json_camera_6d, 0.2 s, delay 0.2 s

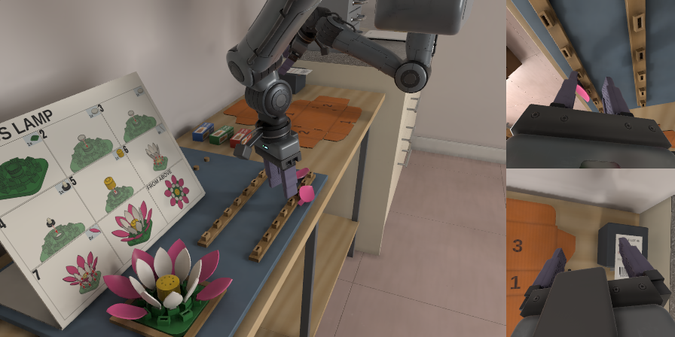R 114 -383 1566, -47 52 71, 20 -72 67, 94. L 62 36 920, 16 83 54, -55 -38 74, 44. Base. Camera 512, 0 -89 -46
{"right": {"position": [0.114, -0.383, 1.566], "rotation": [-0.859, -0.453, -0.239, 0.195, -0.721, 0.665], "gripper": 0.094}, "left": {"position": [0.062, 0.036, 0.920], "rotation": [-0.819, 0.417, -0.393, -0.550, -0.379, 0.744], "gripper": 0.044}, "base": [0.000, 0.000, 0.000]}

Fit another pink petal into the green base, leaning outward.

{"right": {"position": [0.113, -0.383, 1.567], "rotation": [-0.858, -0.453, -0.240, 0.195, -0.721, 0.665], "gripper": 0.094}, "left": {"position": [0.092, -0.004, 1.004], "rotation": [-0.688, 0.485, -0.540, -0.715, -0.322, 0.621], "gripper": 0.044}, "base": [0.000, 0.000, 0.000]}
